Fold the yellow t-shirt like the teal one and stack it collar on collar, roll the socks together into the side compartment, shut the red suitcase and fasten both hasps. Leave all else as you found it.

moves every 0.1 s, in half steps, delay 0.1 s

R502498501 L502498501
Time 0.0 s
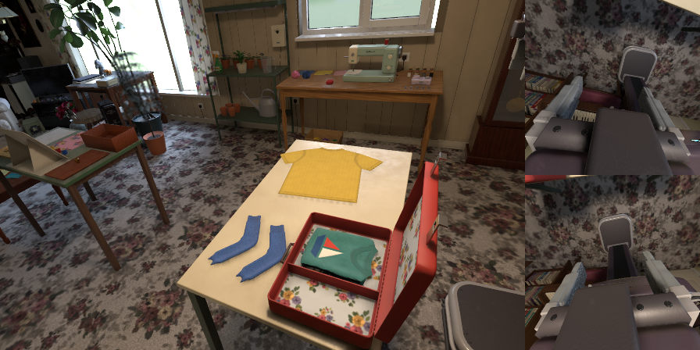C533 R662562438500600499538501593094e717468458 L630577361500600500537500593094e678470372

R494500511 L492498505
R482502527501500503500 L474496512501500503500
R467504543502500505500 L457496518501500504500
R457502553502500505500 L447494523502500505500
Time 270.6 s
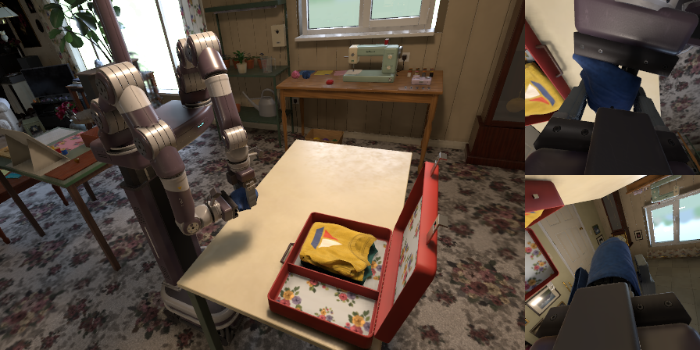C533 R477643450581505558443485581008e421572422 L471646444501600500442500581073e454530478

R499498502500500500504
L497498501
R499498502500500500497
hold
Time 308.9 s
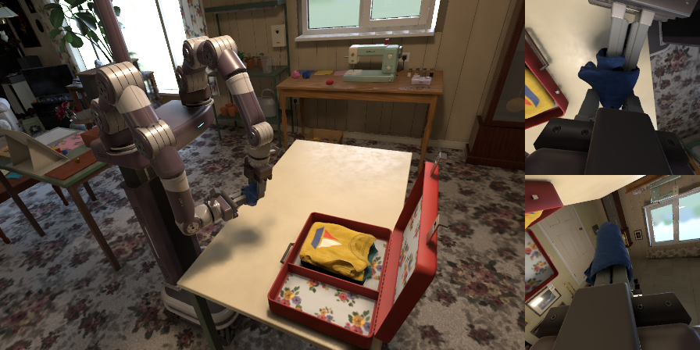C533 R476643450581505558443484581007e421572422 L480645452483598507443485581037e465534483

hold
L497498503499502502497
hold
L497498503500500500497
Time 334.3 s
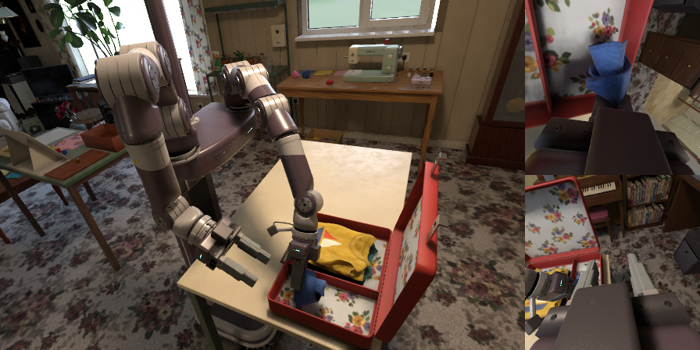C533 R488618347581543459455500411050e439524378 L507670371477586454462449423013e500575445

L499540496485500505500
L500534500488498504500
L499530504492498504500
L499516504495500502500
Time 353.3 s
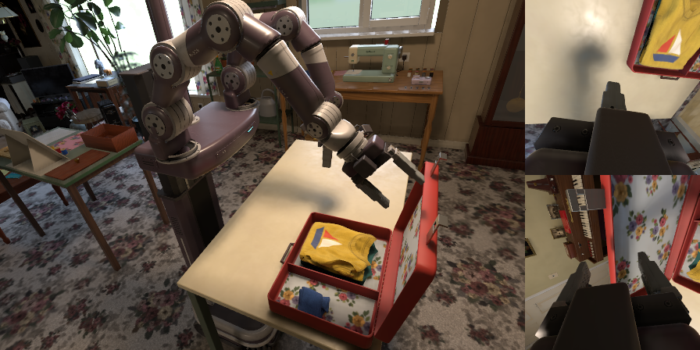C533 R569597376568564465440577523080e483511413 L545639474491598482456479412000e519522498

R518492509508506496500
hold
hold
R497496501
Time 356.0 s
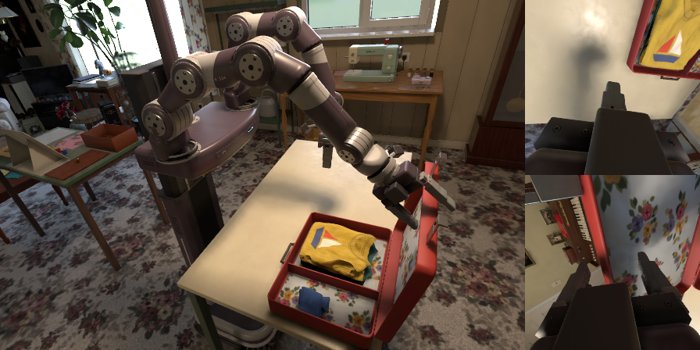C533 R584612371568564465442577528080e495529408 L545639474491598482456480412000e519522497

hold
R497498501503500499466
R495500502
R490500505
R487500506
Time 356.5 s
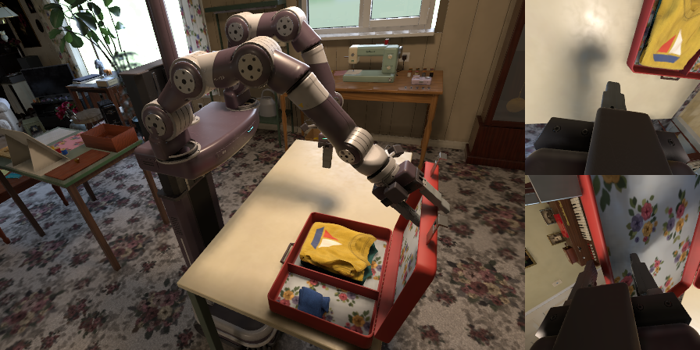C533 R583613371569564466443577529046e494529408 L545639474491598482456480412000e519522497

R485498507499500502500
R482496508
R477496511501500503500
R476496513
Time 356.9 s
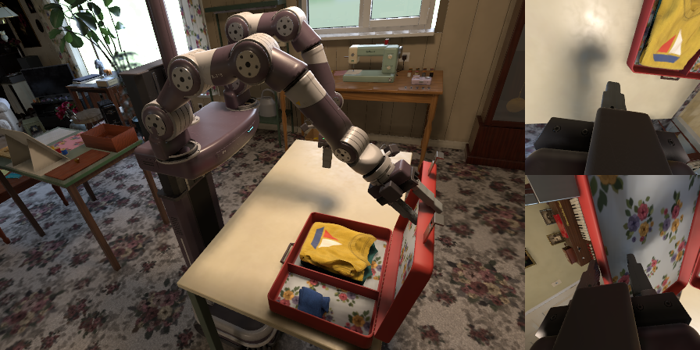C533 R581612373568565466442576529047e493526409 L545639474491598482456480412000e519522497

R476496513503498503500
R477496511
R485498507501500503500
hold
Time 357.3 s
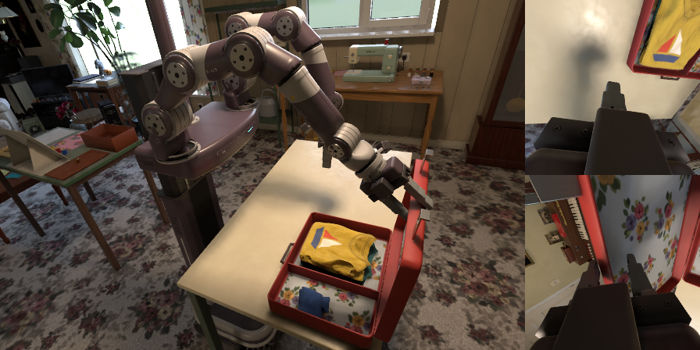C533 R577611375568566467441575530047e491523410 L545639474491598482456480412000e519522497

R496502501
hold
hold
R485502505501500504500
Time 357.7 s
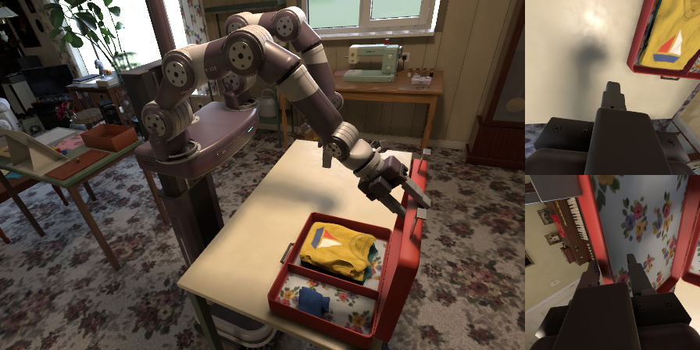C533 R576611375568566467441575530047e491523410 L545639474491598482456480412000e519522497

R472502511500500506500
R464500517502500507500
R462502518
R459502519502498507500
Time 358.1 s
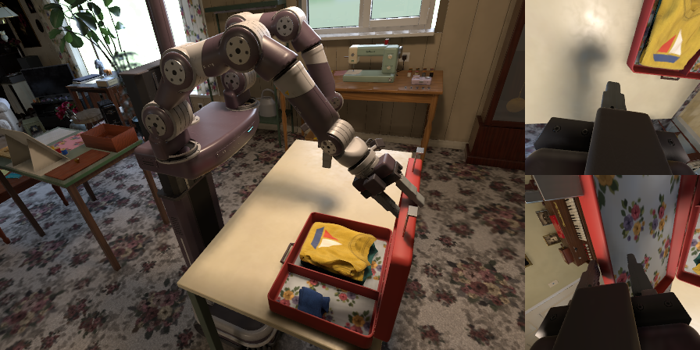C533 R573610377566567467440574530047e489520411 L545639474491598482456480412000e519522497

R458504521504498508500 L498498499
R456506520504500508500
R456506520
R454504522
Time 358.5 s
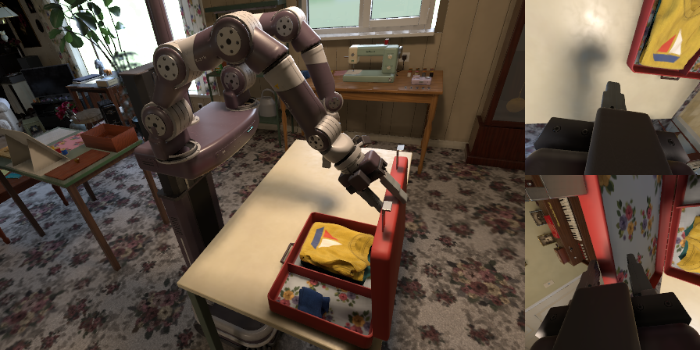C533 R564610381564570468437571531047e484515414 L545639474491598482456480412000e519522497

R456504522501500503500
R456506520
R459508519
R459510519
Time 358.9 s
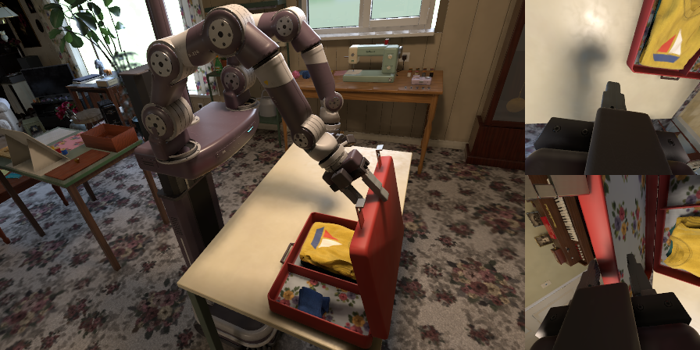C533 R555611386563571468436570531047e481512416 L545639474491598482456480412000e519522497

R459512519
R461512520
R461514520
R458518521
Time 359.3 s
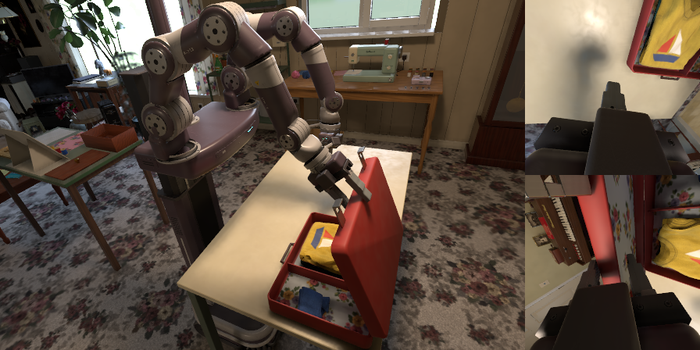C533 R547614390563571468436570531046e478512417 L545639474491598482456480412000e519522497

R455520524
R453522523
R454526522
R458526521
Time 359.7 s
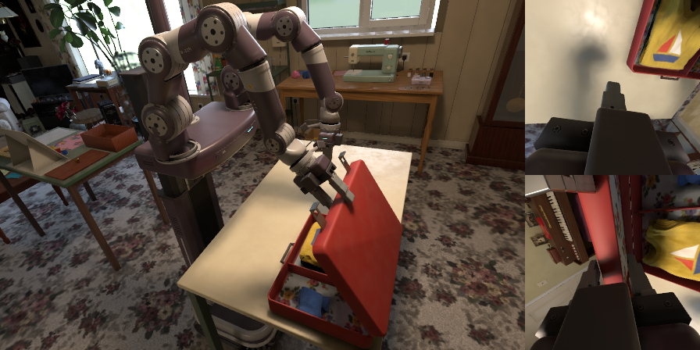C533 R539618394563571468436570531046e477512419 L545639474491598482456480412000e519522497

R466524517
R479514511
hold
hold
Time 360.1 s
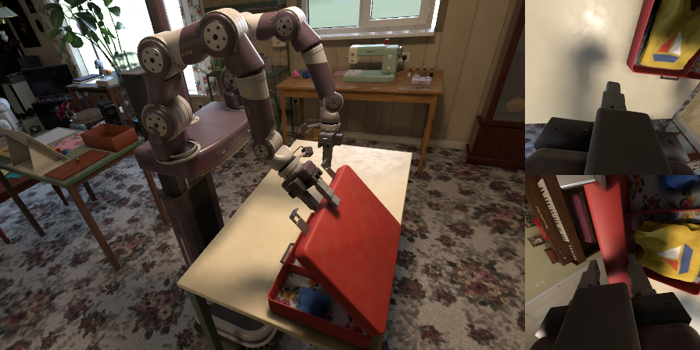C533 R532623397563571468436570531046e478515419 L545639474491598482456480412000e519522497

hold
hold
R492500504501500498535
R486506510
R479514511
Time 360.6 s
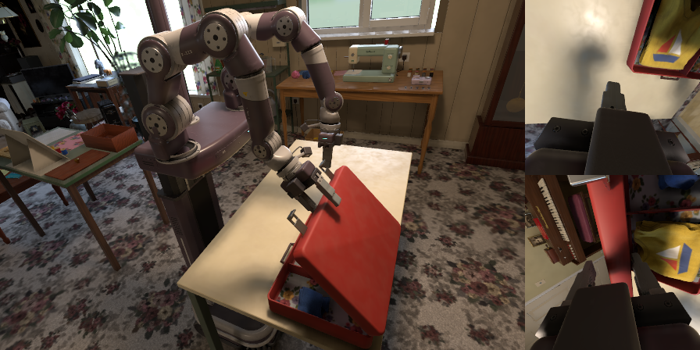C533 R531623398563571469436570532082e478515420 L545639474491598482456480412000e519522497

R479522511
R474532514
R469540516e525534501 Le498500499
R469542516
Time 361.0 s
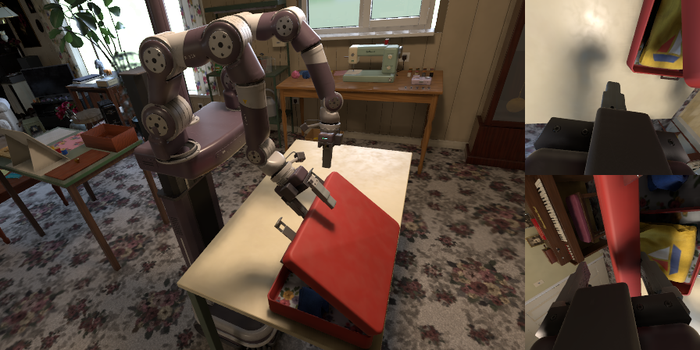C533 R526628400563571469437571532082e480519420 L545639474491598482456480412000e519522497

R469546516
R472546513
R472546513
R474548514
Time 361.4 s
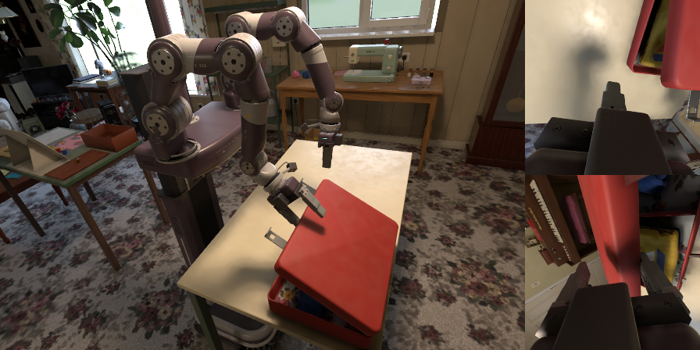C533 R521638403563571468437571532082e485527420 L545639474491598482456480412000e519522497

R474548512
R477550511
R480548510
R482544508
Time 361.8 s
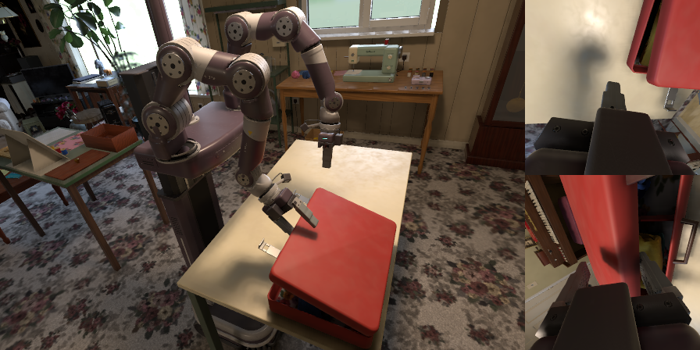C533 R516650405563571468437571531082e489542421 L545639474491598482456480412000e519522497

R485540507
R489536507
R492530505
R492522504
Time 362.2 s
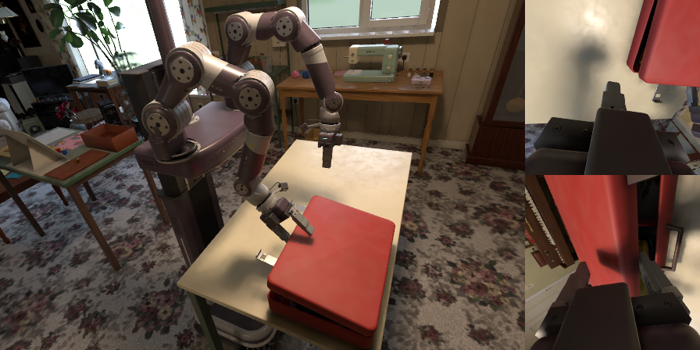C533 R513659406563571468437571531082e490550422 L545639474491598482456480412000e519522497

R495516502
hold
R497500501
hold
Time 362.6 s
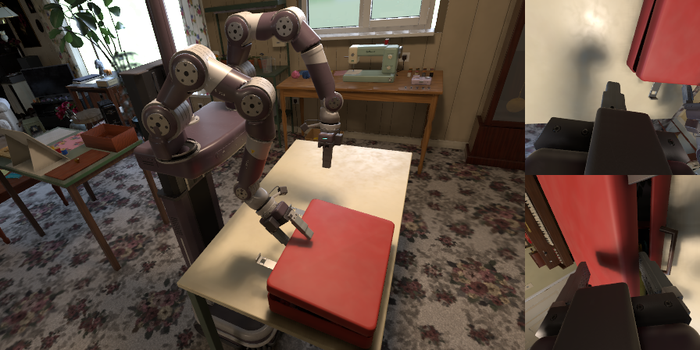C533 R513661407563571469437571531082e490553422 L545639474491598482456480412000e519522497

hold
R497500501
R496504501
R493508502
R493508502
R495506502
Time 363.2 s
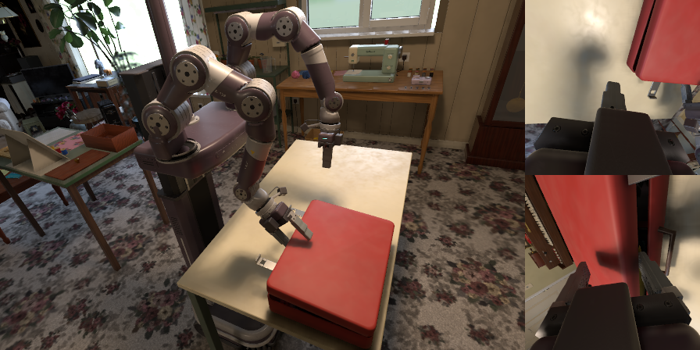C533 R512662407563571469437571531082e490554422 L545639474491598482456480412000e519522497

R495506502
R492504504
R493504502
R495502502
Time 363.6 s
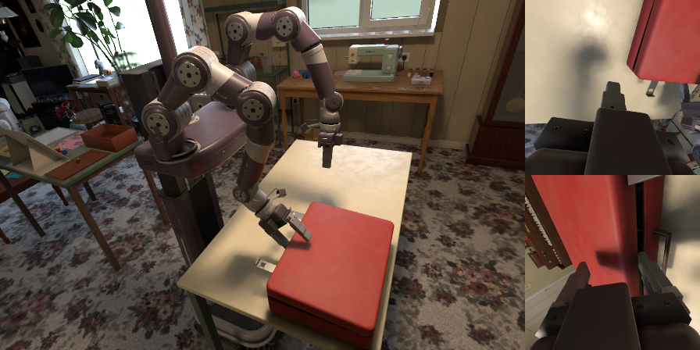C533 R512664407563571468437571531082e490556423 L545639474491598482456480412000e519522497

hold
R497500501
R497500501
R496500501
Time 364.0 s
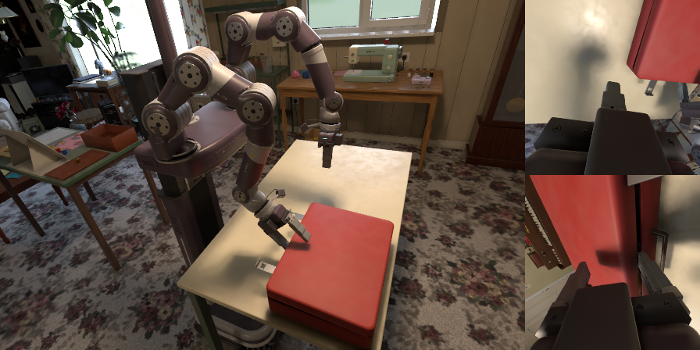C533 R511664408563571468436571531082e490557423 L545639474491598482456480412000e519522497

R495500502
hold
R497500501
R496502501
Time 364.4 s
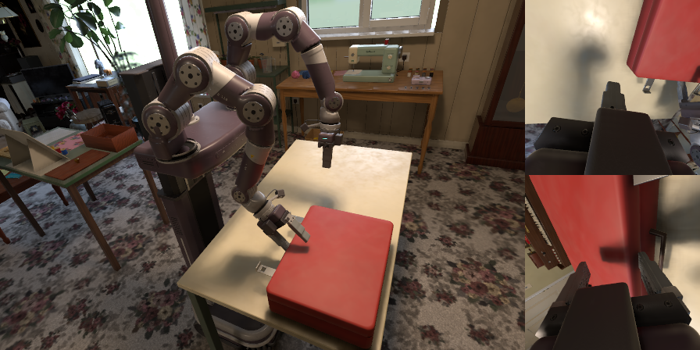C533 R511665408563571468437571531081e490557423 L545639474491598482456480412000e519522497

R495502502
R495500502
R492500504
R492500504
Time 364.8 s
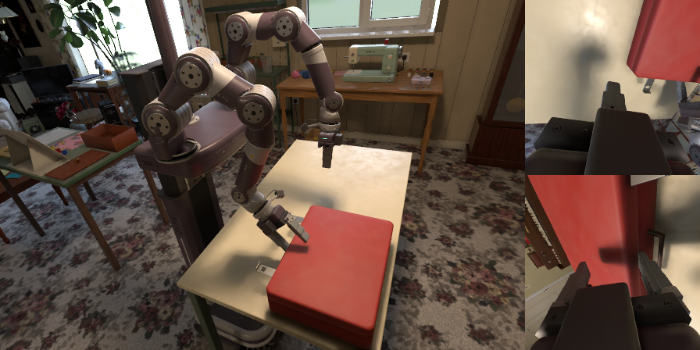C533 R510665408563571468437571531081e490558423 L545639474491598482456480412000e519522497

R490498505
R492498504
hold
hold
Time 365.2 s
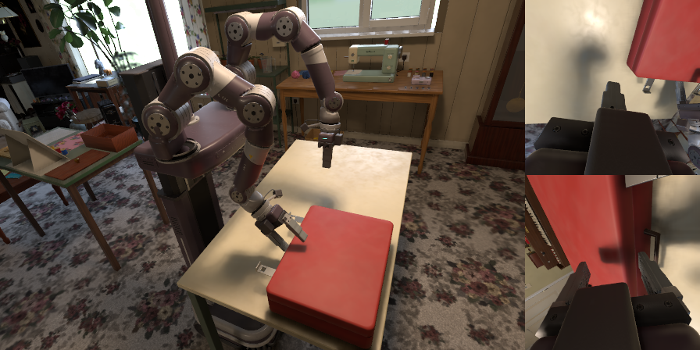C533 R509665409563571469436571531081e490558424 L545639474491598482456480412000e519522497

R487486506 L492504482
R475474510 L486510463503500499500
R464464510 L480514448503500497500
R461464509 L479514446
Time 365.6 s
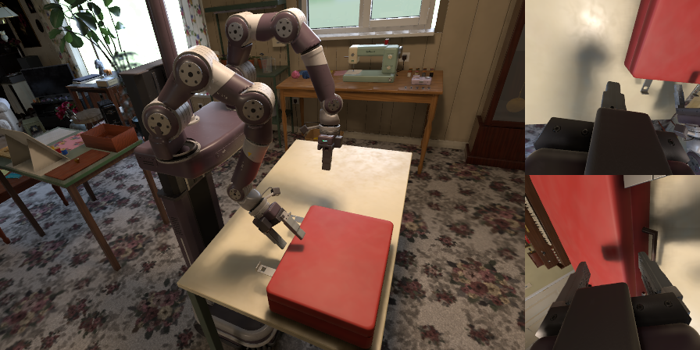C533 R505662410563571469436570531081e489555426 L543641469491598483456481412000e518524492

R473474505 L486508463501500498500
L495502485
hold
R499500502
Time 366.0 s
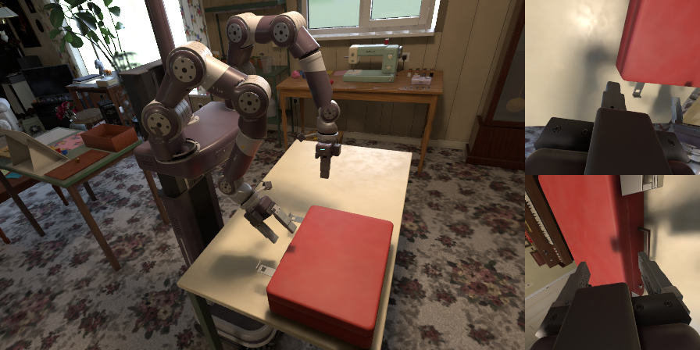C533 R501658411563571469436571531081e488553426 L541642463492598484456482412000e518525489

hold
hold
hold
hold
hold
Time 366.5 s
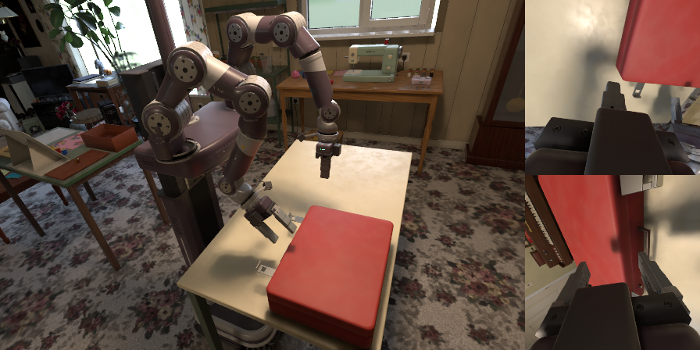C533 R501658411563571468436571531081e488553427 L542642463492598484456482412000e518525489

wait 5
R491498495503502503460 L488508470502500501500
R481498487505502508460 L478518439503500499500
R473498480507500511460 L472524418505500498500
R470498476508500513460 L470524413503500497500
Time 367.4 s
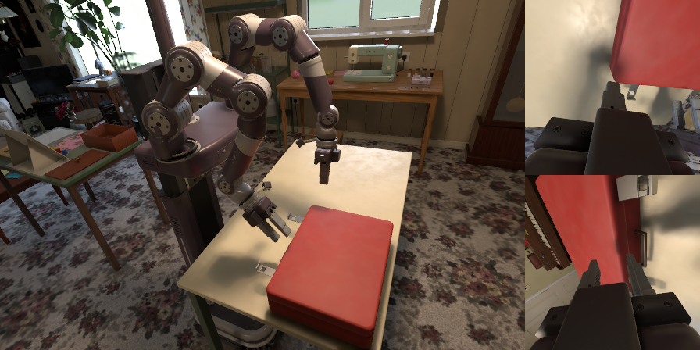C533 R499658409560574470434567533040e488551423 L539645455492599485456483412000e517527484

R465496473509500516464 L469524410503500497500
R461496473510500519500 L469524410503500497500
R459496472510500519500 L471524411503500497500
R460496470510500520500 L471526411503500497500
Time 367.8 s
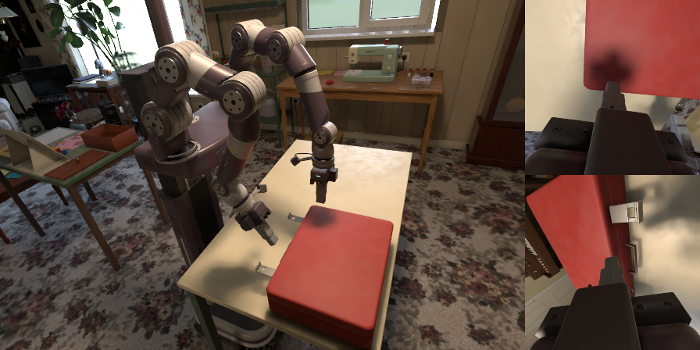C533 R491657403549584476426555538000e482544406 L532651434494599490456488411000e512535467

R460496470510500520500 L473524416
R461496473510500519500 L473522422501500498500
R462496476510500519500 L475520429503500499500
R466496477509500516500 L477518434503500499500
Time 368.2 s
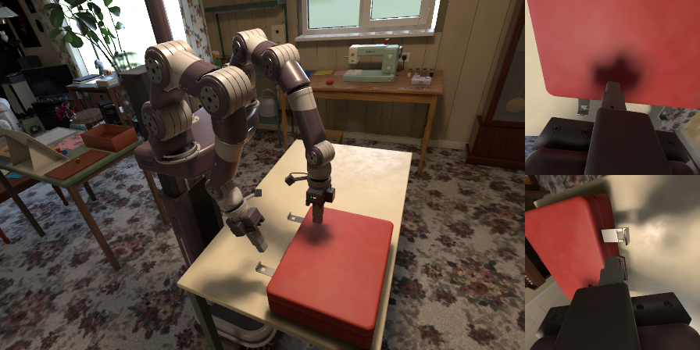C533 R483657397537591482419541542000e475538395 L527656417496600493455491411000e508544457

R473496482505500515500 L482514444501500498500
R478496485504500512500 L485512454501500498500
R488496493 L491506473
R494498500501500503500
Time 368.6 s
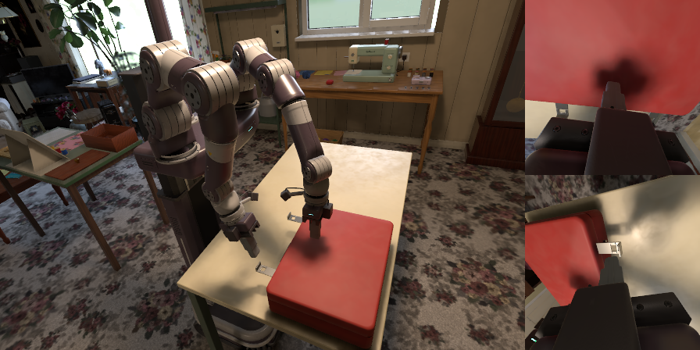C533 R478656393530594486416533543000e471535390 L524659407497600495455494411000e505550452

hold
hold
hold
hold
hold
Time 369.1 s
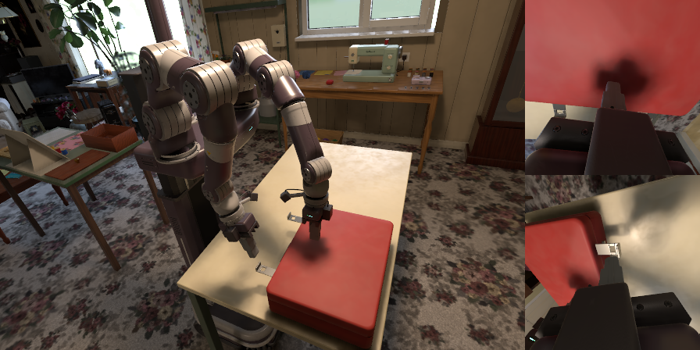C533 R478656393530594486416533543000e471534390 L524659407497600494455493411000e505550452

hold
hold
R501498504 L501498504
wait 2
R499498504
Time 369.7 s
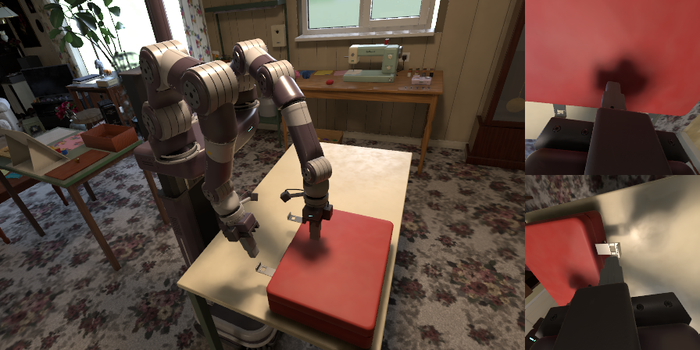C533 R478656393529594486416533543000e471534390 L524659407497600494455493411000e505550452

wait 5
L499502502
L499512502
L499520502
L497522501
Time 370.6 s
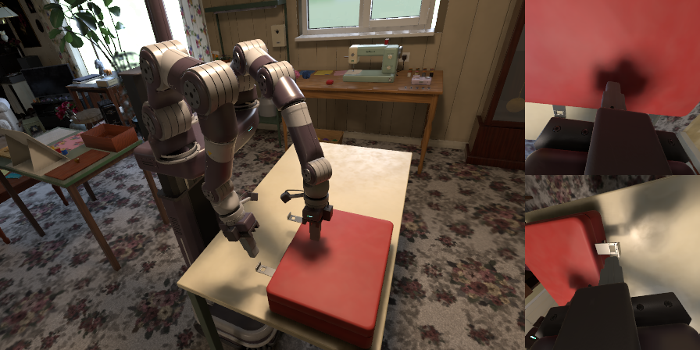C533 R478656393530594486416533543000e471535390 L524661407497600494455493411000e505553451

L497520501
L499516502
L499512502
L499512502
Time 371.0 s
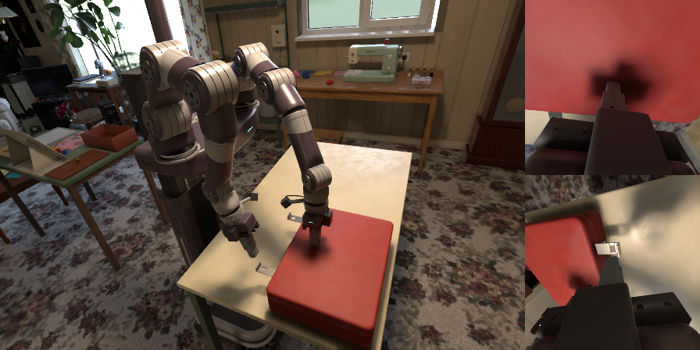C533 R478656393530594486416533543000e471534390 L524665407496600494455493411000e505556451

L499514502
L499516502
hold
L497518501
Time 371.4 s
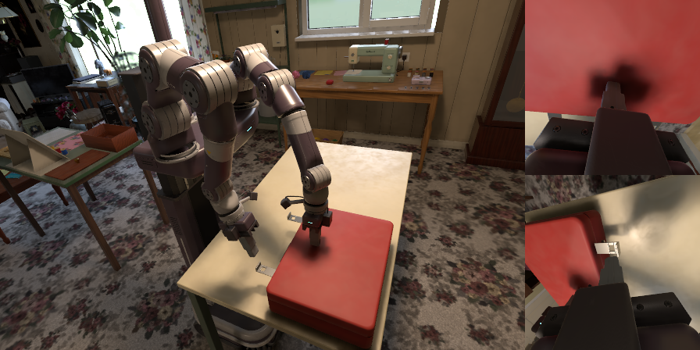C533 R478656394530594486416533543000e471535390 L524665407497600494455493411000e505556451

hold
hold
L499516502
hold
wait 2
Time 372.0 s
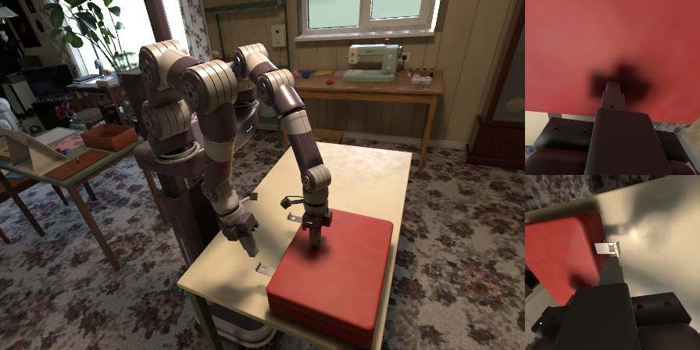C533 R478656394530594486416533543000e471535390 L524665407497600494455493411000e505556451

R504514501
R506530502499500502500
R506536502
R502532501
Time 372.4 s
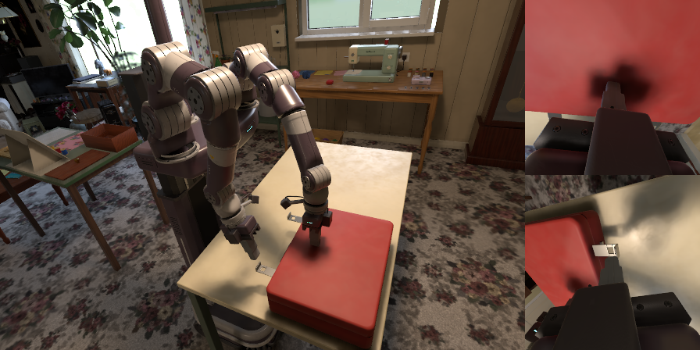C533 R479661394529595485416532543000e474540390 L524665407497600494455493411000e505556451

R499530502
R497528501
R499528502
R499528502
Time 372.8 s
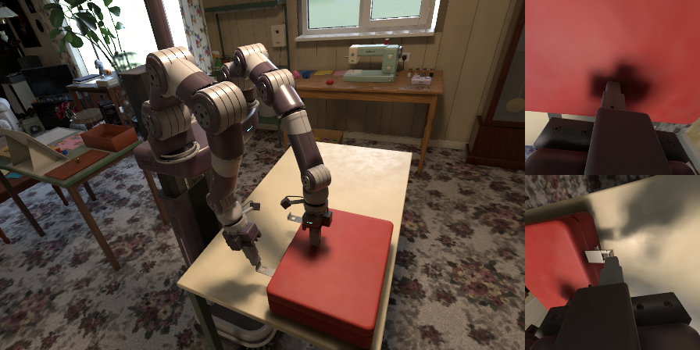C533 R478668394529595485416532543000e475547389 L524665407497600494455493411000e505556451

R502528501
R504528499
R508528496
R508526496
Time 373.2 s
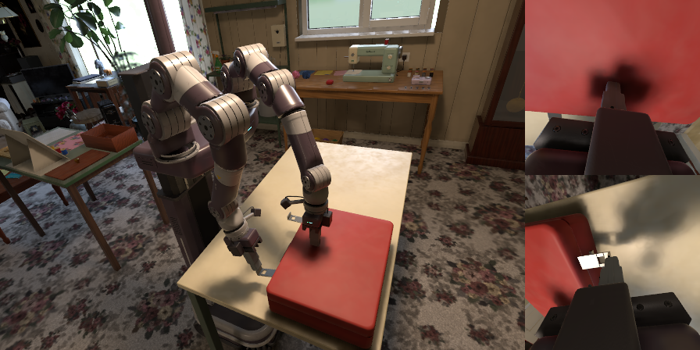C533 R478673394529595485416532543000e475553389 L524665407497600494455493411000e505556451

R510526495
R510528495
R510528495
R508526496
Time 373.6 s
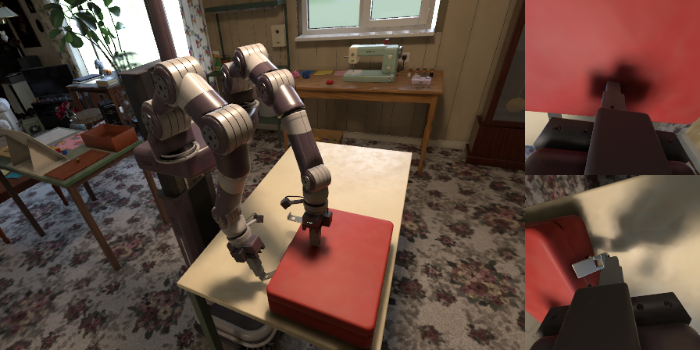C533 R480679393529595485416533543000e476558389 L524665407497600494455493411000e505556451

R505526498
R505526498
R505524498
R508518496
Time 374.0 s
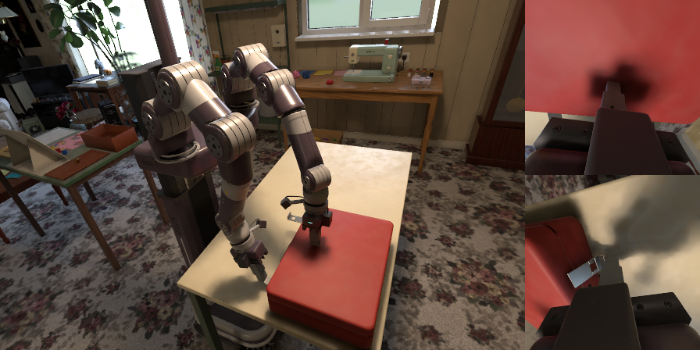C533 R482684392529595485416532543000e477563389 L524665407497600494455493411000e505556451

R510510495
R510508495
hold
L497518501
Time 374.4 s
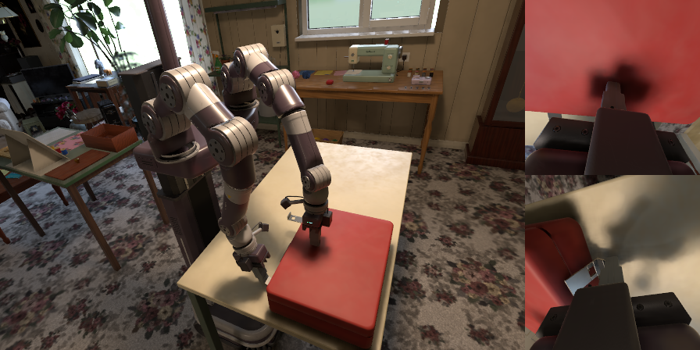C533 R483686392529595485416532543000e478564389 L524665407497600494455493411000e505556451

R504500499
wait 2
R505500498500498500500
R510500497
R510498495499498497500
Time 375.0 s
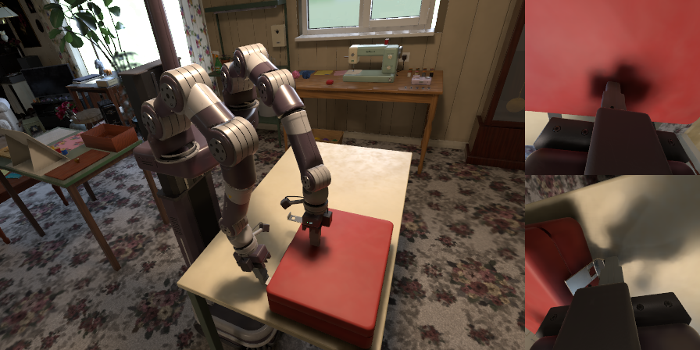C533 R483686392529595486415532543000e478564389 L524665407497600494455493411000e505556451

R510498495499498497500
hold
R510496495
R512496496
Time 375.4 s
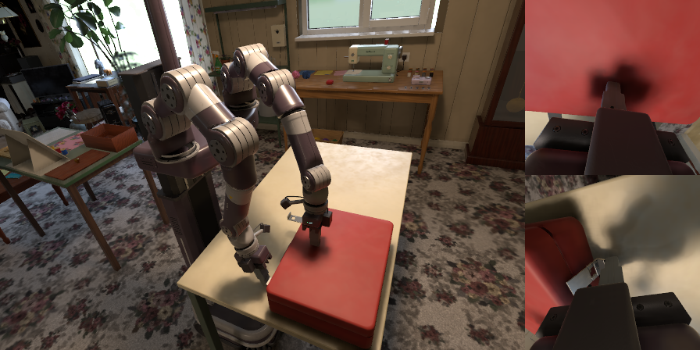C533 R484686391529595486415532542000e478564389 L524665407497600494455493411000e505556451

R513496494
R513494494
R513494494
R513494494
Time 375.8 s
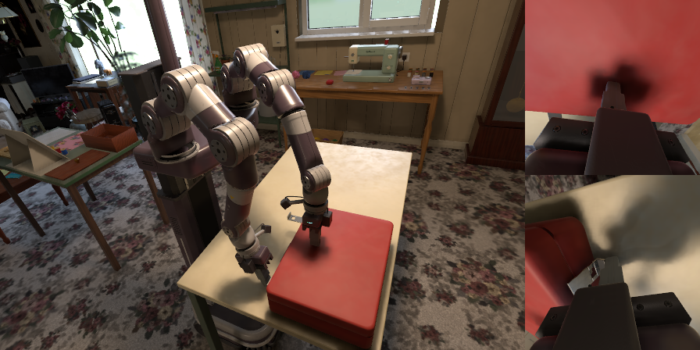C533 R485687391528595486415531542000e479565389 L524665407497600494455493411000e505556451

R513492494
R513492494
R513492494
hold
